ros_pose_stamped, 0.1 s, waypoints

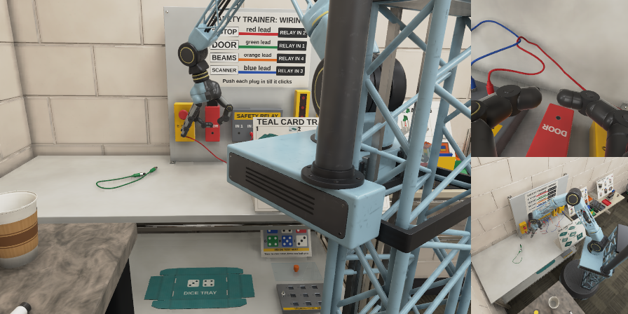R 724 -91 196, -6 -29 -95, 46 84 -29, 17, tips 0 -21 158, 30 125 157, 0 19 160, -30 125 157. Camera -358 591 474, 77 -56 -30, -58 -81 1
pose: {position: {x: 0.7243, y: -0.0907, z: 0.1958}, orientation: {x: 0.238, y: 0.959, z: -0.152, w: 0.004}}
gripper: {position: 0.0171}
thumb: {thumb_x: 0.0000, thumb_y: -0.0213, thumb_z: 0.1578}
index: {index_x: 0.0303, index_y: 0.1247, index_z: 0.1569}
middle: {middle_x: 0.0000, middle_y: 0.0191, middle_z: 0.1599}
ring: {ring_x: -0.0303, ring_y: 0.1249, ring_z: 0.1569}

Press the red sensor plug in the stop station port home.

pose: {position: {x: 0.7699, y: -0.0308, z: 0.1876}, orientation: {x: 0.236, y: 0.957, z: -0.165, w: 0.003}}
gripper: {position: 0.0181}
thumb: {thumb_x: 0.0000, thumb_y: -0.0217, thumb_z: 0.1575}
index: {index_x: 0.0303, index_y: 0.1245, index_z: 0.1575}
middle: {middle_x: 0.0000, middle_y: 0.0200, middle_z: 0.1594}
ring: {ring_x: -0.0303, ring_y: 0.1249, ring_z: 0.1570}
